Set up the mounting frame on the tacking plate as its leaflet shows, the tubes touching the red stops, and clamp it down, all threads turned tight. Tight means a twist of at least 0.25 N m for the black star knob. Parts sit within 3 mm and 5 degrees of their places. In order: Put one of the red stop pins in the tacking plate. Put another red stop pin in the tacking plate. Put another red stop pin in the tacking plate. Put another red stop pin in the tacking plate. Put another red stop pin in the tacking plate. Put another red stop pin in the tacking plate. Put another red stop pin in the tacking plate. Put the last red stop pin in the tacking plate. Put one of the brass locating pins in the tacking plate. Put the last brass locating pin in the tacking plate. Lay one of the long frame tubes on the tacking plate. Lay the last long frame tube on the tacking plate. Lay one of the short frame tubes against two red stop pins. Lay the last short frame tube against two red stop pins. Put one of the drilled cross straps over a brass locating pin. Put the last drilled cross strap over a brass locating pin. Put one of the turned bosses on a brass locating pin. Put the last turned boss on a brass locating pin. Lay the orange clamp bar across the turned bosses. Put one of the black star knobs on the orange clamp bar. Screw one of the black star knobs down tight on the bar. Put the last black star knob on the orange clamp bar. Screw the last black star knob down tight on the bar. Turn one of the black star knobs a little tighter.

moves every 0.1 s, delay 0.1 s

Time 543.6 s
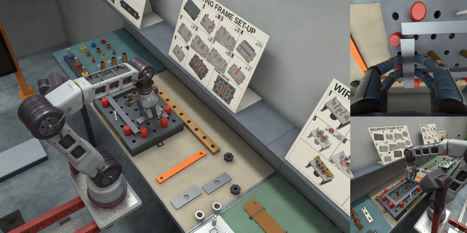C547 R476762493508600505443500582018t518483646i518517646m482517646r482483645e401692426

hold
hold
R500506500499500501500
R501512500
R500511500
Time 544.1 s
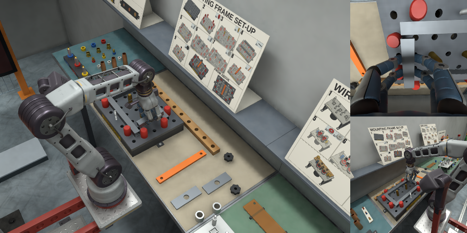C547 R476764494507600505443500582018t518483646i518517646m482517646r482483645e402692427

R498506499500500501500
R498506499498500503500
R500509500496500506500
R502512500496500505500
R502512500498500503500
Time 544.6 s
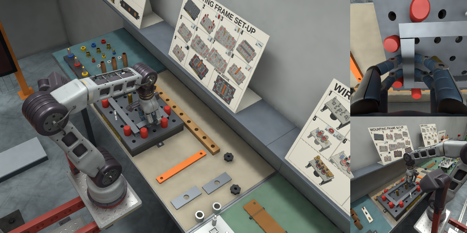C547 R475769493502600502443500582018t518483646i518517646m482517646r482483645e405690429

R501508499
R502503498
hold
R501500499
hold
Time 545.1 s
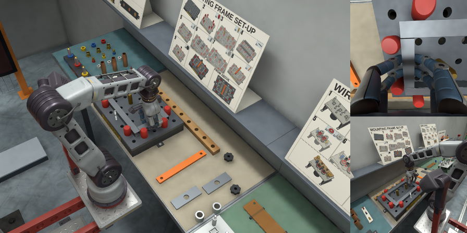C547 R476773493500600500443500582018t518483646i518517646m482517646r482483645e407689432

hold
R500500499499500500500t500523489i500465482m500467482r500532483
Rt500508497i500487496m500487496r500512496
R501500499t500499500i500500501m500500501r500500501
Ri500500499m500501500r500499500
Rt500499500i500500499
Rt500499500m500499499r500499499
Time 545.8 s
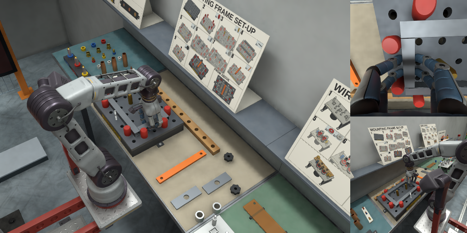C547 R476773493500600499443500582023t518481646i518520647m482520647r482482646e407689432

Rt500497500i500501500m500501500r500497500
Rt500495500i500505499m500504499r500495500
Ri500506500m500505500r500495501
Ri500504500
R500498500i500501500m500501500
R500489500t500499501r500499500
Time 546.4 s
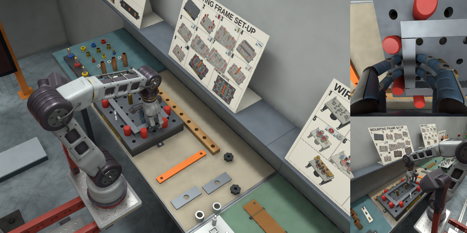C547 R476773493500600499443500582033t518476646i518525647m482525646r482476646e407689432

R501479498r500499500
R503471494
R505468490
R504475489
R503486492
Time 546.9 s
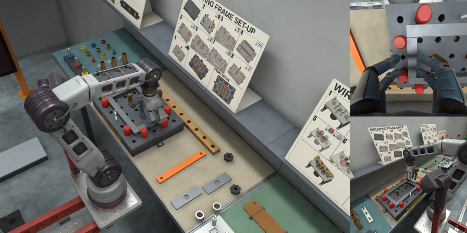C547 R477762490500600499443500582034t518475647i518525646m482525646r482475647e404690431

R502495496
R501499499500500500500
R500500500
hold
Rr500499500
Rt500493502i500507502m500507502r500493502
Rt500479504i500523504m500523504r500477504
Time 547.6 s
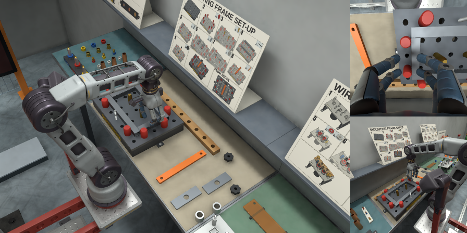C547 R478758488500600500443500582034t518475647i518525646m482525646r482475647e403690431

Rt500463502i500538502m500538502r500462502
Rt500461498i500540498m500540498r500460498
Ri500528496m500528496r500472496
Rt501486497
hold
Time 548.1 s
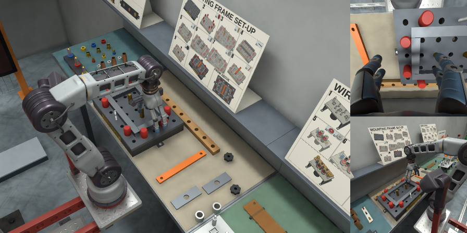C547 R478758488500600499443500582122t518431648i518569648m482569648r482431648e403690431

Rt500498499
R501500499t500502500i500499500m500499500r500501500
R503499494t500504501i500495502m500495502r500505502
R505498488t500501500i500499500m500499500r500501500
R507500482t500503499i500497499m500497499r500503499
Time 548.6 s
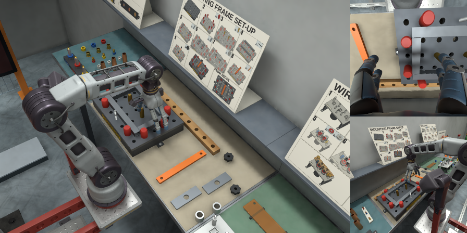C547 R479758487500600499443500582126t518428647i518572647m482572647r482428647e402690432

R510503477t500506502i500490503m500490503r500509503
R511505475t500499499i500501499m500501499r500499499
R511506476t500501499i500500499m500500499r500500499
R511506476t500502499i500500498m500500498r500499498
R511506476t500505500i500496499m500497499r500503499
